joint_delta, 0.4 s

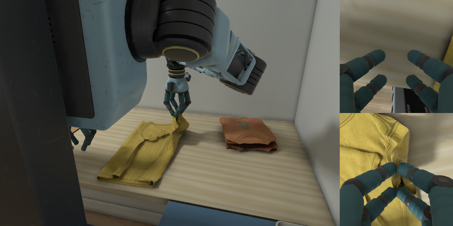R joints 59 26 -66 86 -119 96 -20, 504 -106 117, 0 0 -100, -30 -95 0, 0, tips 19 -6 131, 19 8 131, -19 7 132, -19 -7 132. L joints 62 58 -102 141 -128 81 9, 254 157 72, 0 0 -100, 18 -98 0, 26, tips 18 21 131, 19 -21 131, -19 -21 131, -19 21 131. Torso joints 756. Base. Camera -339 -333 465, 89 27 -38, 28 -96 -2

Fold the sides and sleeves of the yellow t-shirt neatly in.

R514480489487505503452500t500531478i500458464m500457461r500542463 L500500500500500500500501t500500500i500500500m500500500r500501500 B500500500
